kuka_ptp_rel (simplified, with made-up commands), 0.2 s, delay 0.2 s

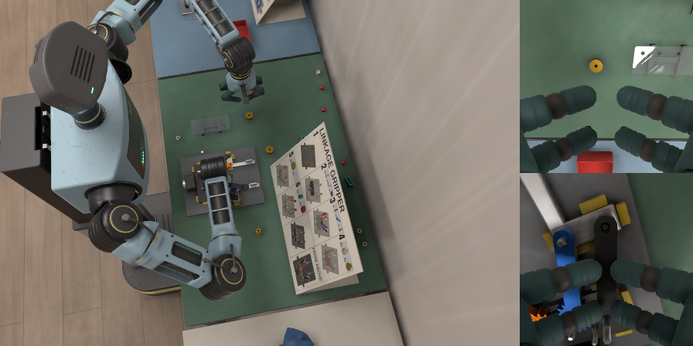R joints 53 32 -97 119 -131 84 21, 288 -62 26, 1 -2 -100, -34 -94 1, 5, tips 19 -11 108, 19 11 108, -19 11 108, -19 -11 108. L joints 96 55 -104 120 -92 81 -114, 403 189 188, 0 2 -100, -100 -1 0, 13, tips 19 15 109, 19 -15 109, -19 -15 109, -19 14 109. Torso joints 782. Base. Camera 346 -531 1371, 5 36 -93, 98 -18 -2

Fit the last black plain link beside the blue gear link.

R: PTP_REL {A1 -0.07, A2 -0.03, A3 -0.06, A4 -0.12, A5 -0.09, A6 -0.10, A7 -0.02}
R: GRIP(0.0)
L: GRIP(12.8)
